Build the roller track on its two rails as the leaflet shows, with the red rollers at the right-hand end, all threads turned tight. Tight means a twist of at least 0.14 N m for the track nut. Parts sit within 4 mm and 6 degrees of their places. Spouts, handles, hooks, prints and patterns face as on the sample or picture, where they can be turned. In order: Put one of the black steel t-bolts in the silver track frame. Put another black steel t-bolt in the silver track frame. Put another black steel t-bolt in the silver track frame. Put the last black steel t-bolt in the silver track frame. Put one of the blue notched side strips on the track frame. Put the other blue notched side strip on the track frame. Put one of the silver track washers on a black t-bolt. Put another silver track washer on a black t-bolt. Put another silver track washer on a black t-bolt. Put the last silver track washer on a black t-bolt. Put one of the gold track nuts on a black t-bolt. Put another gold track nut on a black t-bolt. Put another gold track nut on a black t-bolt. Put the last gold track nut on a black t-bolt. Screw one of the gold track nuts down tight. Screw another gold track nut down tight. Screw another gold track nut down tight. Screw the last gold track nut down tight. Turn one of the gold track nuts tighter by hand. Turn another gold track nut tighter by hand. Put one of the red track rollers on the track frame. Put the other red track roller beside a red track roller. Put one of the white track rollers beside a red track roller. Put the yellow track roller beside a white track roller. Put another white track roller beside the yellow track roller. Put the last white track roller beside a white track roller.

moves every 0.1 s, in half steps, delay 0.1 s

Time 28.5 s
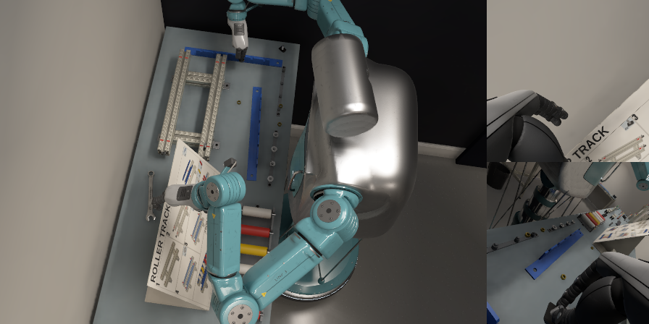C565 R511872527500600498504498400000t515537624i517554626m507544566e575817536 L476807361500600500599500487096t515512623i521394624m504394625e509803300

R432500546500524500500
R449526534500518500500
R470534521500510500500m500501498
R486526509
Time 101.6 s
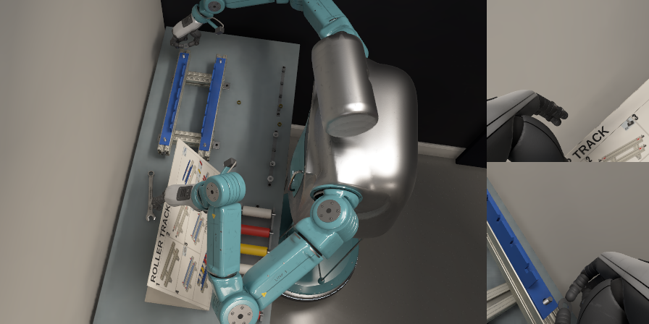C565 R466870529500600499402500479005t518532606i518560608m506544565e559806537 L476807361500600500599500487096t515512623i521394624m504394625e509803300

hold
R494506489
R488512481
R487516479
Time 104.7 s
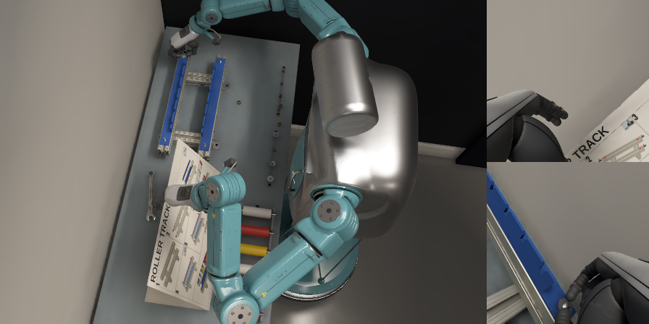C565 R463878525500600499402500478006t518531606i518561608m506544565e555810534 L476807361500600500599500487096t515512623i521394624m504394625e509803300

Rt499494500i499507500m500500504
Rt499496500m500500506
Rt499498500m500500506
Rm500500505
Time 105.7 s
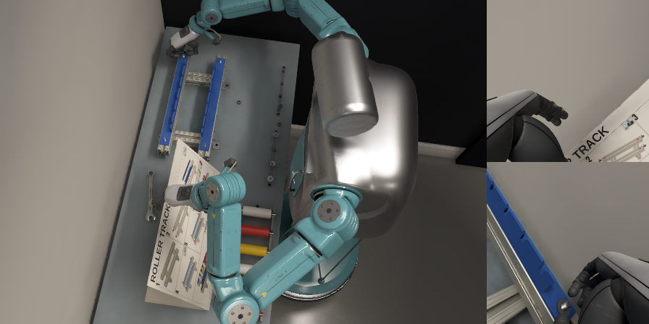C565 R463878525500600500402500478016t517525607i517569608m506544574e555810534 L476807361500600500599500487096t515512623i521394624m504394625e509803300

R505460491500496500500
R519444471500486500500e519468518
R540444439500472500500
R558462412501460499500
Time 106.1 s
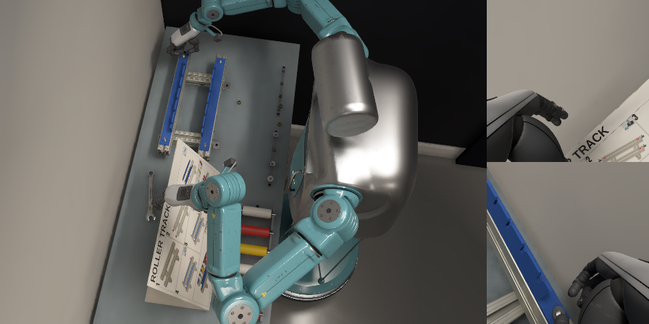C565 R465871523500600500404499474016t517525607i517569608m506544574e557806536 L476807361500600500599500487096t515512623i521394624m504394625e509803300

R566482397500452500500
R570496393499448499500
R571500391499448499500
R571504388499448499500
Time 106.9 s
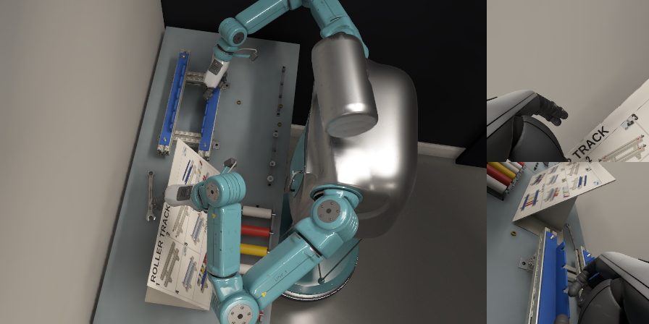C565 R494868479499600501444500417016t517525607i517569608m506544574e564805539 L476807361500600500599500487096t515512623i521394624m504394625e509803301

R568532394499450499500
R568532394499450499500
R568532394499450499500
R568532394500452500500
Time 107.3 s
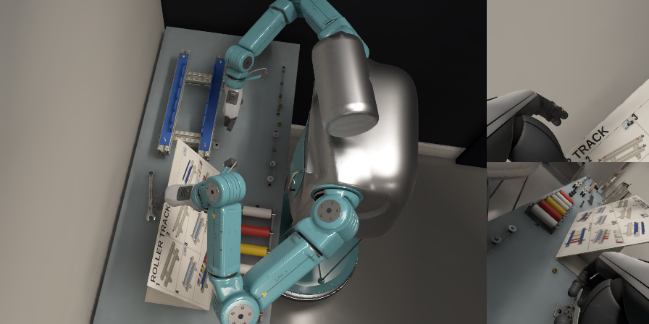C565 R509874457500600500478500402016t517525607i517569608m506544574e557812534 L476807361500600500599500487096t515512623i521394624m504394625e509803300

R568532394500452500500
R567530396500452500500e440550439
R564530399500452500500
R556528413500458500500
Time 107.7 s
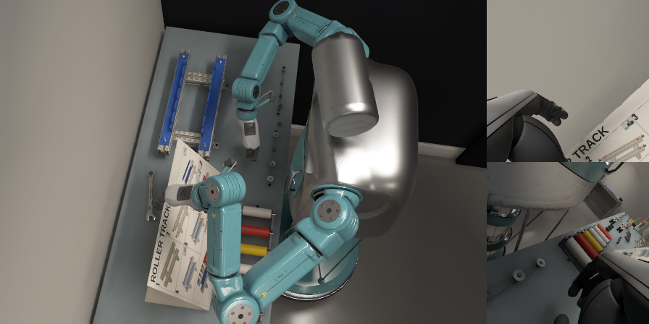C565 R524881434500600500514500401016t517525607i517569608m506544574e546824523 L476807361500600500599500487096t515512623i521394624m504394625e509803300

R546526433499468499500
R528520458499480499500
hold
hold
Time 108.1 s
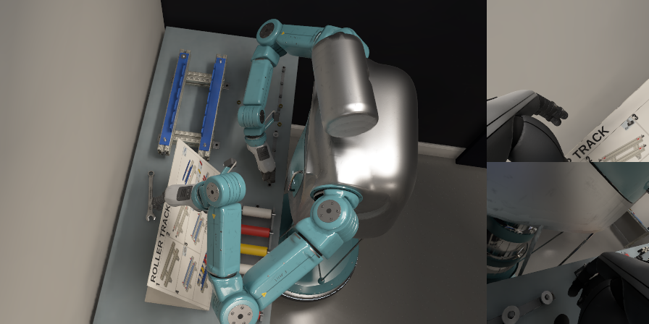C565 R534887420500600500538500408016t517525607i517569608m506544574e538831510 L476807361500600500599500487096t515512623i521394624m504394625e509803300

R500500500
R500500500
R506508497
R518520492
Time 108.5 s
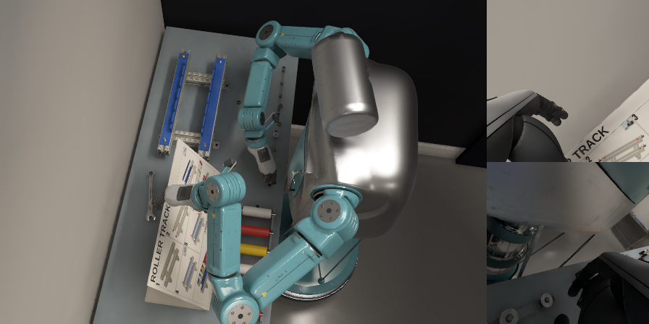C565 R534887419500600500539500408016t517525607i517569608m506544574e538832509 L476807361500600500599500487096t515512623i521394624m504394625e509803300

R525530491
R521530492
R513530495
R504528498
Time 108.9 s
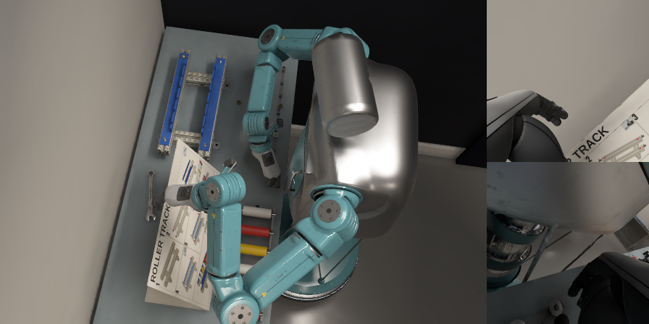C565 R538892418500600500538500408016t517525607i517569608m506544574e540835508 L476807361500600500599500487096t515512623i521394624m504394625e509803300

R500520500
R500510500
hold
hold
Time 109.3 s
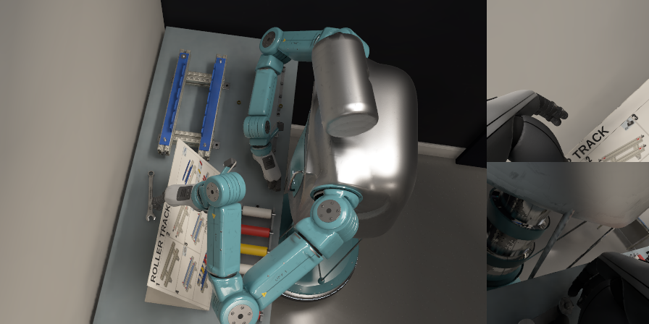C565 R539896418500600500538500408016t517525607i517569608m506544574e542836507 L476807361500600500599500487096t515512623i521394624m504394625e509803300

hold
Rt501505500i501495500
hold
Ri501495500
Rt500502500i500495500
Ri500495500
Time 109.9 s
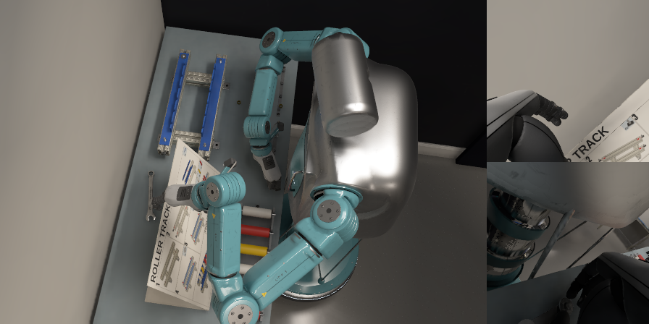C565 R539896417500600500538500408010t518529607i518564608m506544574e542836507 L476807361500600500599500487096t515512623i521394624m504394625e509803300

Rt500502500i500495500
Rt500500499i500499499
Rt500501498i500498498m500500499
Rt500502498i501497498m500500497
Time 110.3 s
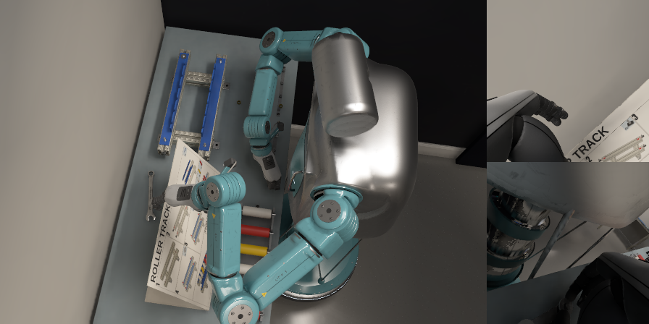C565 R539896417500600500538500408007t518530607i518560608m506544574e542836507 L476807361500600500599500487096t515512623i521394624m504394625e509803300

hold
R500498500t500503500i500497499m500500497
R500496500t500502500m500500497
R500492500m500500497
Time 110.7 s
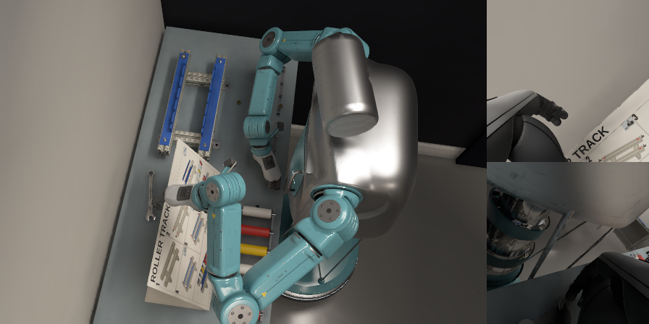C565 R539896417500600500538500408005t518531606i518560607m506544571e541836507 L476807361500600500599500487096t515512623i521394624m504394625e509803300

R500486500m500500497
R492474503500504500500
R476458508500514500500i501496499m500500497
R451442517500528500500
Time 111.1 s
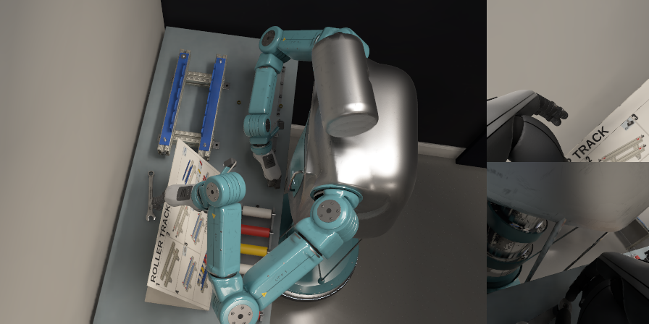C565 R538893418500600500537500407005t518532606i518560608m506544568e541835508 L476807361500600500599500487096t515512623i521394624m504394625e509803300

R425432528500544500500
R409428536500556500500
R402426538500560500500
R402424538500560500500
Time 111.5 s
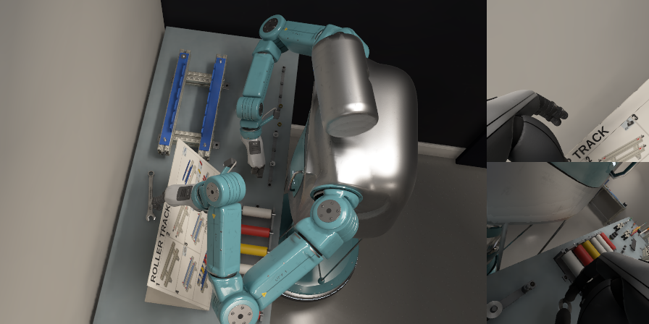C565 R524879423500600500508500400005t518532607i519560608m506544565e541829515 L476807361500600500599500487096t515512623i521394624m504394625e509803300

R401424536500560500500
R401424536500560500500
R401424536500560500500
R401440536500560500500e476470499
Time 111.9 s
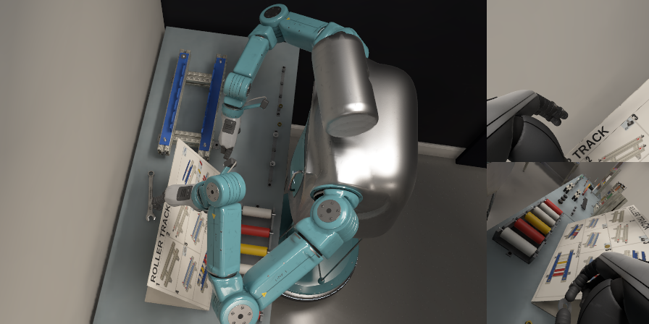C565 R502863430500600500465500406005t518532607i519560608m506544565e539822519 L476807361500600500599500487096t515512623i521394624m504394625e509803300

R399468538501560501500
R399500538501560501500
R399532538500560500500
R401552536500560500500
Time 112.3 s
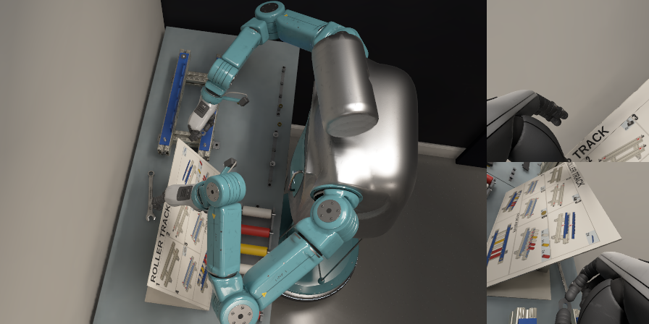C565 R481855438500600500428500431005t518532607i519560608m506544565e534818517 L476807361500600500599500487096t515512623i521394624m504394625e509803300

R404560536501560501500
R416556531501552501500
R436546525501540501500
R461532516501526501500
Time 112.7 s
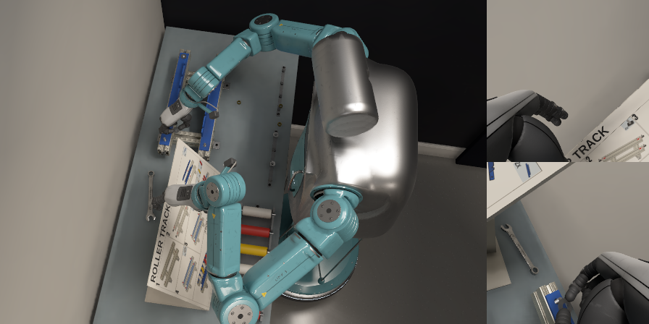C565 R462865445501600500407501463005t518532607i519560608m506544565e531824509 L476807361500600500599500487096t515512623i521394624m504394625e509803300

R483516506
hold
hold
hold
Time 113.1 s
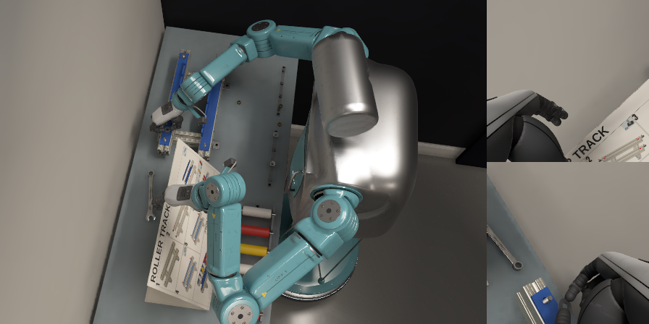C565 R455870448500600500402500478005t518532607i519560608m506544565e530826506 L476807361500600500599500487096t515512623i521394624m504394625e509803300

hold
R494508489
R487514479
R485516478
R490518485
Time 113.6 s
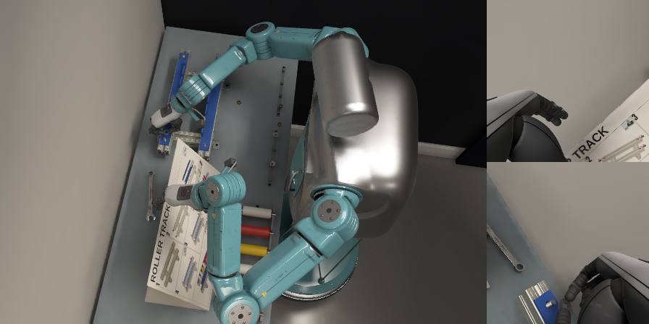C565 R454871445500600500402500478005t518532607i519560608m506544565e528826503 L476807361500600500599500487096t515512623i521394624m504394625e509803300

R496520493
R499520499
R500514500
R500508500
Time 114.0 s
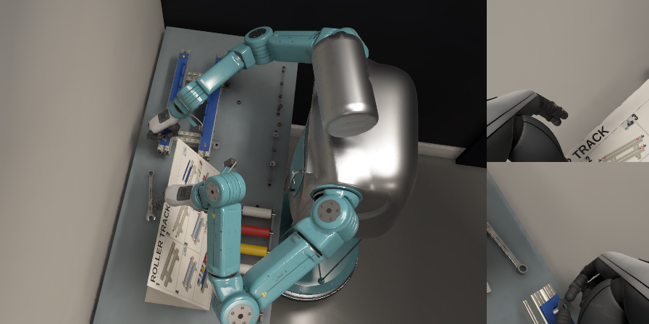C565 R452875443500600500403500478005t518532607i519560608m506544565e528828501 L476807361500600500599500487096t515512623i521394624m504394625e509803300

R500504500
hold
R500502500t501502498m500501499
hold
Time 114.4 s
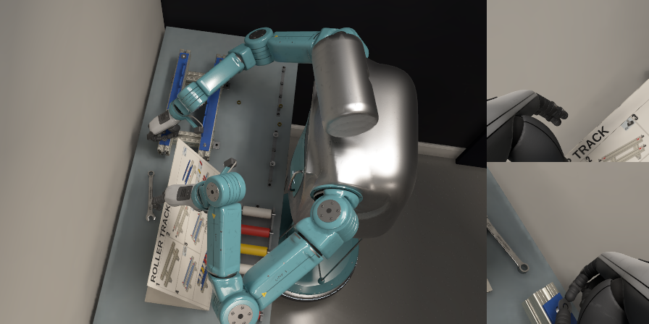C565 R452876443500600500403500478005t518532607i519560608m506544565e528828500 L476807361500600500599500487096t515512623i521394624m504394625e509803300

R500502500
hold
hold
hold
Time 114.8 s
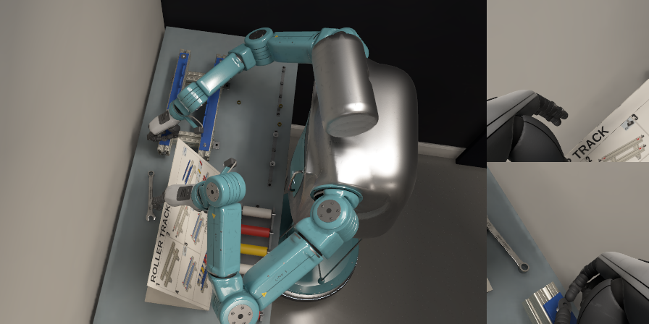C565 R452877443500600500403500478005t518532606i519560608m506545564e528828500 L476807361500600500599500487096t515512623i521394624m504394625e509803300

R500504500
R500508500
R500508500
R500506500
hold
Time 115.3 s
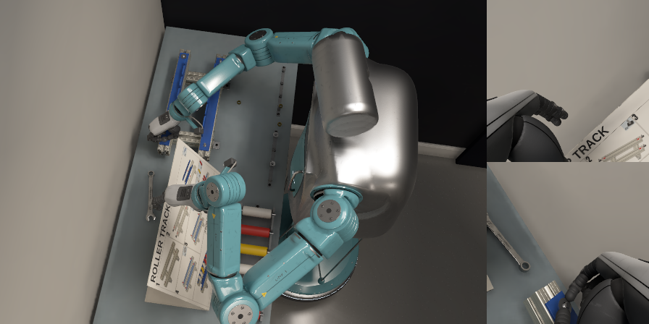C565 R452878443500600500403500478005t518532606i519560608m506545564e528829500 L476807361500600500599500487096t515512623i521394624m504394625e509803300

hold
hold
Rt500501499i500498499
Rt499500500i500499500
Rt500499500i500501500
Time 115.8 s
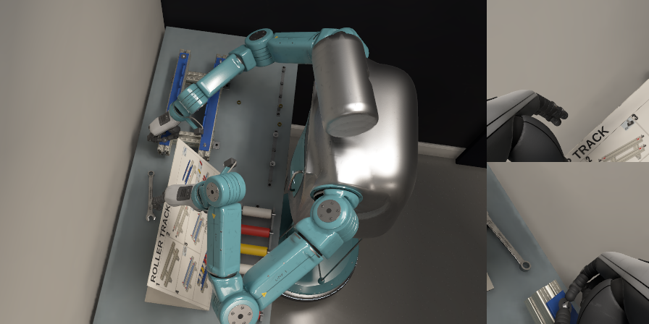C565 R452878443500600500403500478005t518532606i518560608m506545564e529829500 L476807361500600500599500487096t515512623i521394624m504394625e509803300

Rt500498500i500502500
Rt500497500i500503500
Rt500495501i500506500m500500502
Rt499494500i499508499m500499505
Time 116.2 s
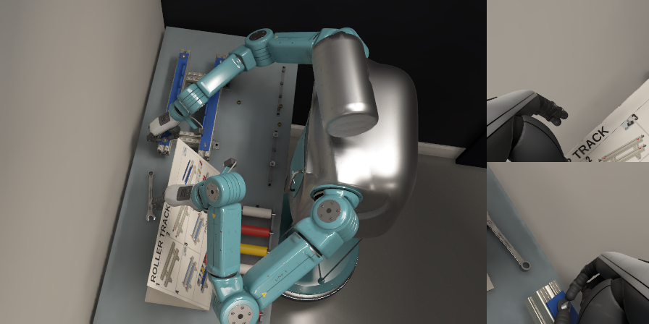C565 R452878443500600500403500478009t518529606i518562609m506545564e529829500 L476807361500600500599500487096t515512623i521394624m504394625e509803300

Rt499496500i499506499m500500506
Rm500500506
Rm500500505
hold
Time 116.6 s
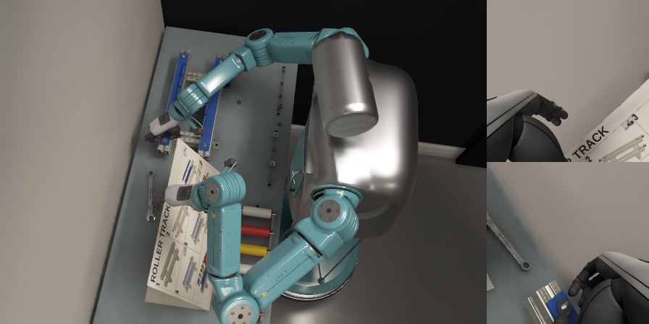C565 R452878443500600500403500478017t517524607i517569608m506544571e529829500 L476807361500600500599500487096t515512623i521394624m504394625e509803300

hold
R507476501500498500500e498486514
R519452504500492500500
R548444510500478500500
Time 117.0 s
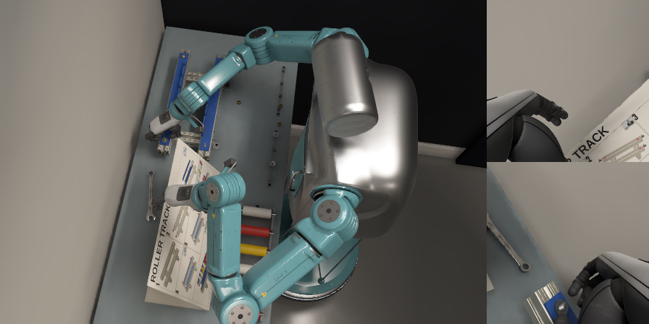C565 R453875443500600500403500477017t517524607i517569608m506544574e528828501 L476807361500600500599500487096t515512623i521394624m504394625e509803300

R578450516500464500500
R601468520500454500500
R613488523499448499500
R618502523500446497500
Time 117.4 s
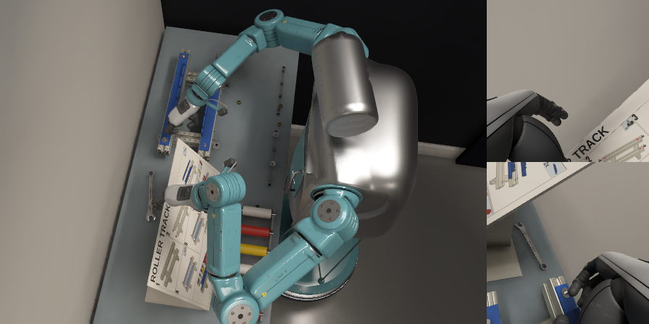C565 R471866447499600500413499451017t517524607i517569608m506544574e535823514 L476807361500600500599500487096t515512623i521394624m504394625e509803300

R620508524501446499500e572466567
R618522523500446497500
R615534523499446499500
R613542523499448499500
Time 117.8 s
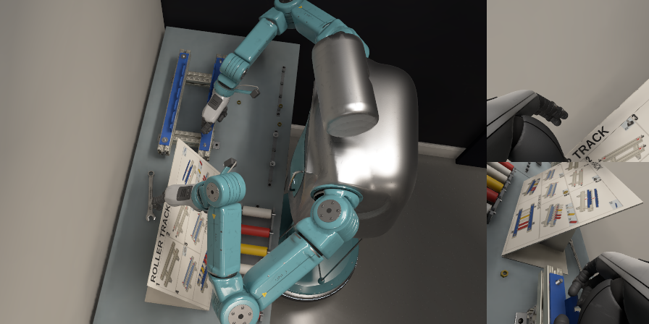C565 R495869452499600501438500421017t517524607i517569608m506544574e550817529 L476807361500600500599500487096t515512623i521394624m504394625e509803300

R611542521500450497500
R611544521500450497500
R611544521499448499500
R607542520500450500500
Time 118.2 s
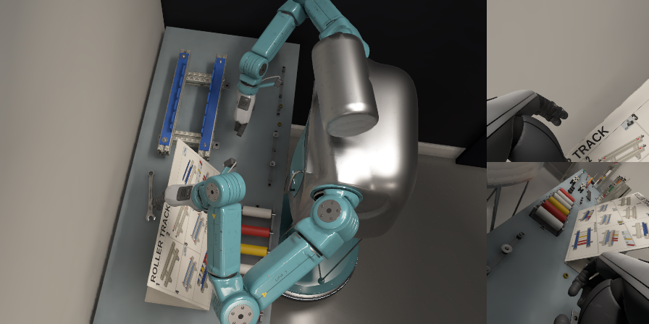C565 R519878458500600500471500404017t517524607i517569608m506544574e564812536 L476807361500600500599500487096t515512623i521394624m504394625e509803300

R598538520500454500500
R578534516501464499500
R554526509501474499500
R528514505
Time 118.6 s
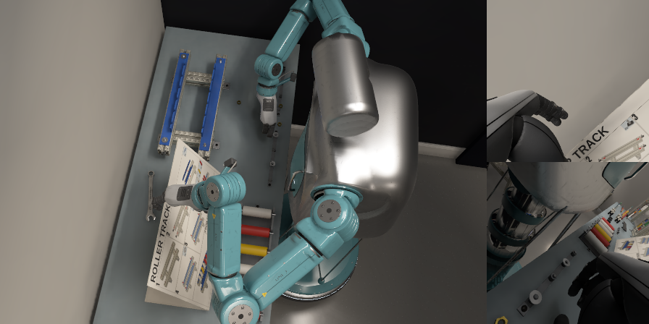C565 R538886461499600500501500400017t517524607i517569608m506544574e572809539 L476807361500600500599500487096t515512623i521394624m504394625e509803300

R509506503499496499500
hold
hold
R508514491
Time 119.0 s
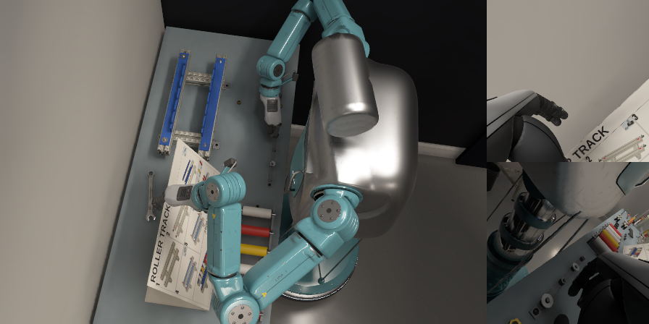C565 R540887462500600499505499400017t517524607i517569608m506544574e573809539 L476807361500600500599500487096t515512623i521394624m504394625e509803300

R516528482
R518532484
R512528490
R505528494
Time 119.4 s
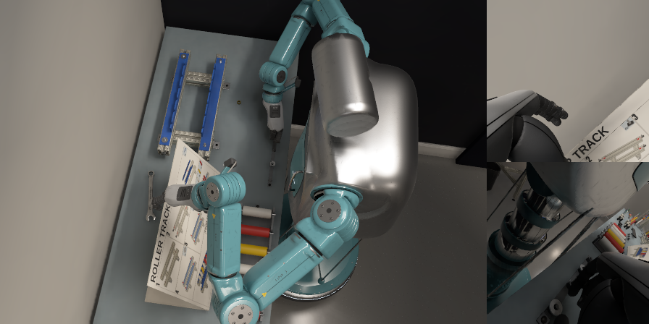C565 R543892459500600499505499400017t517524607i517569608m506544574e573812538 L476807361500600500599500487096t515512623i521394624m504394625e509803300

R503526497
R500516500
R500504500501500501500
hold
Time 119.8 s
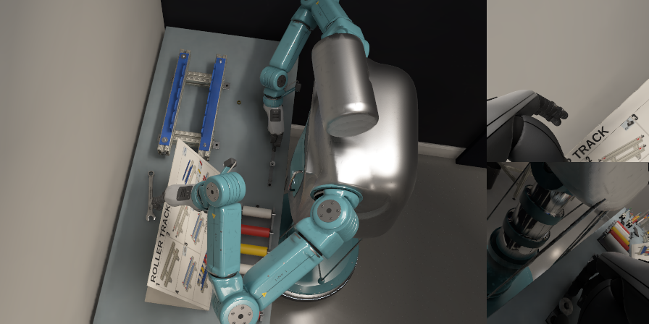C565 R544897459500600500505500400017t517524607i517569608m506544574e572815537 L476807361500600500599500487096t515512623i521394624m504394625e509803300

hold
Rt500503500i500497500
Rt500505500i500495500
hold
Ri500495500
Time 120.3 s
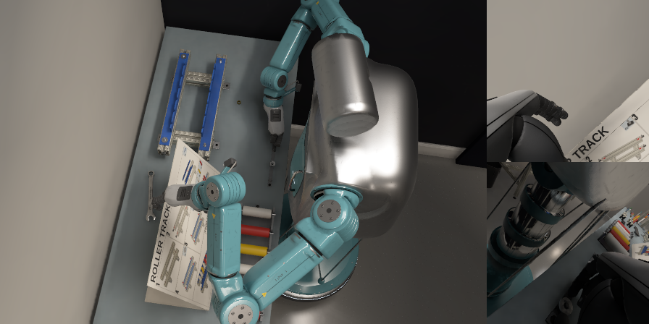C565 R544896459499600500505500400014t517527607i517567608m506544574e572815537 L476807361500600500599500487096t515512623i521394624m504394625e509803300

Rt500502500i500495500
Ri501495500
Rt501502500i501495500
Rt500499499i500499499
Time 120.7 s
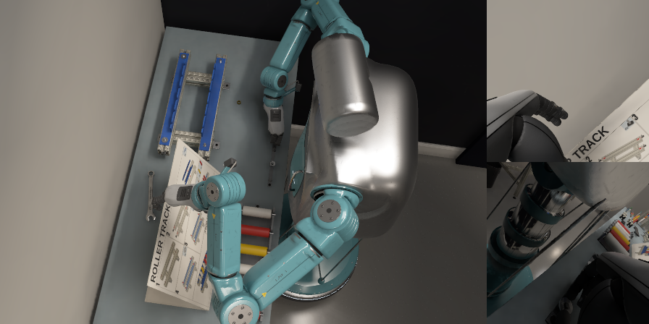C565 R544896459499600500505500400008t517530607i518561608m506544574e572815537 L476807361500600500599500487096t515512623i521394624m504394625e509803300

Rt500501498i500498498m500500499
Rt500502498m500500497
Rt500504499i500497499
R500496500t500503500m500500497
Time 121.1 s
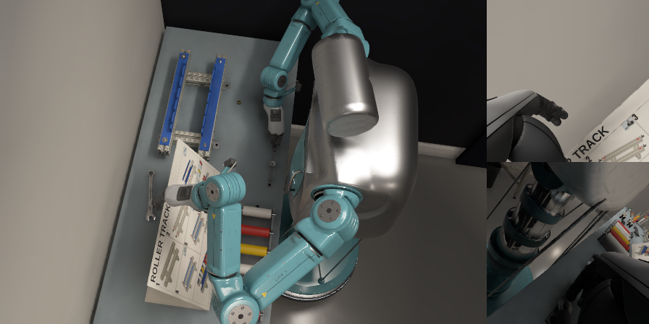C565 R544896459499600500505500400006t517530605i518560607m506544573e572815537 L476807361500600500599500487096t515512623i521394624m504394625e509803300

R500492500t500502500m500500497
R500488500m500500497
R499484501m500500497
R492472512500506500500
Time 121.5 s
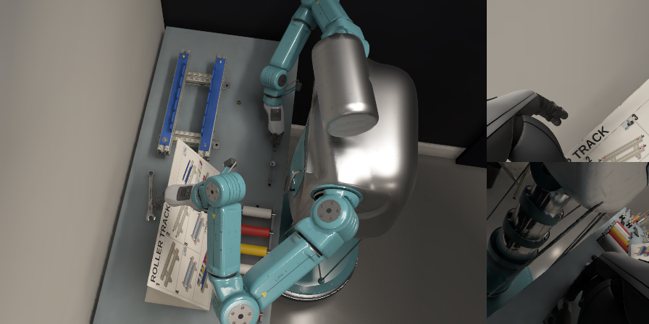C565 R544895459499600500505500400005t517532606i518560608m506544569e573814537 L476807361500600500599500487096t515512623i521394624m504394625e509803300

R483458525500516500500m500500497
R466456551500532500500
R449460575499546499500
R440464591499554499500
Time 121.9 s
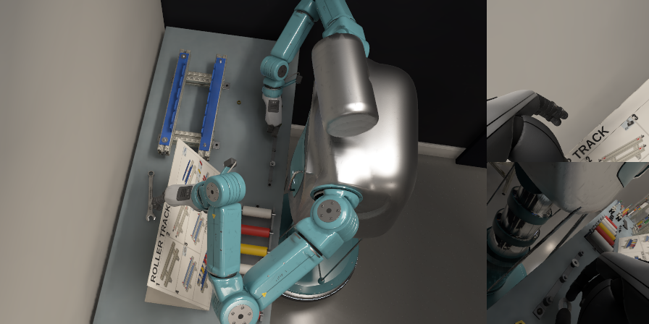C565 R540887464499600500492500400005t518532606i518560608m506544565e576807540 L476807361500600500599500487096t515512623i521394624m504394625e509803300

R437466594500556500500
R436468596501556501500
R436470596500556500500
R437472594500556500500
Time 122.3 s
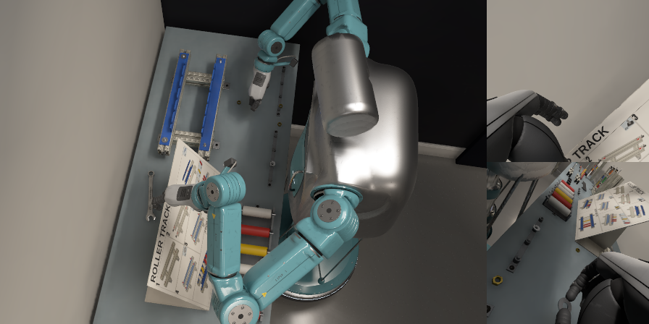C565 R526880484500600500453500411005t518532606i518560608m506544565e584794542 L476807361500600500599500487096t515512623i521394624m504394625e509803300

R437472594500558500500t500503498i501495498
R438470596501558501500
R436470596501556501500
R438474593500554500500
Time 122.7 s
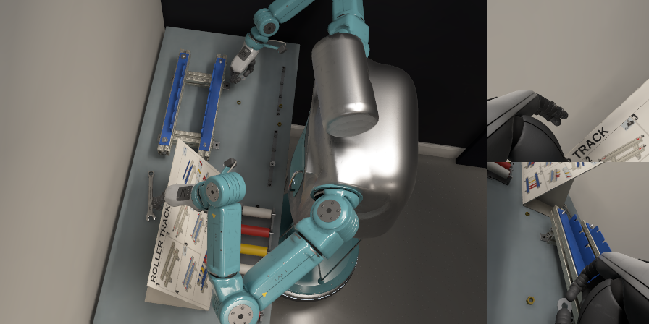C565 R512873504500600500421500439005t518532607i518560608m506544565e587788543 L476807361500600500599500487096t515512623i521394624m504394625e509803300

R442480586500552500500
R454492570501542501500
R468502549503530500500
R483504528503516500500
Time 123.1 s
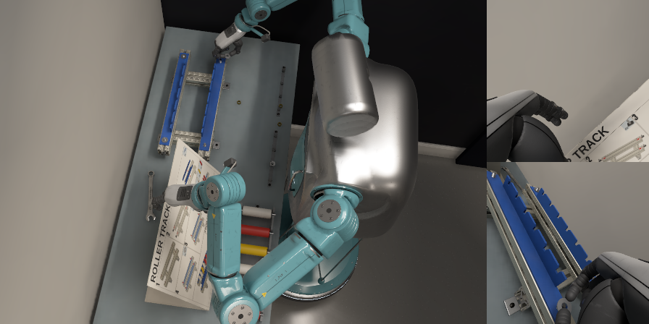C565 R501869520500600499405500468005t518532607i518560608m506544565e586789543 L476807361500600500599500487096t515512623i521394624m504394625e509803300

hold
hold
hold
hold
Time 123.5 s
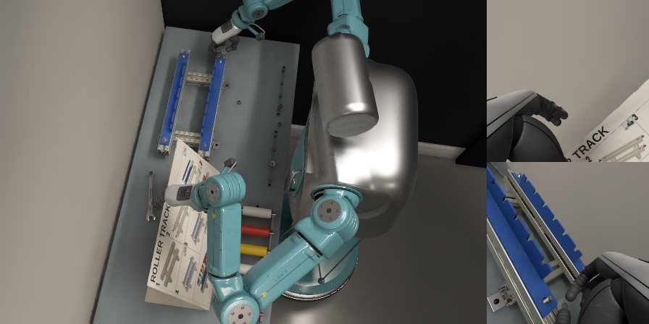C565 R498870525500600501402500478005t518532607i518560608m506544565e585790543 L476807361500600500599500487096t515512623i521394624m504394625e509803300

R493506490
R485512481
R485516481
R491518486
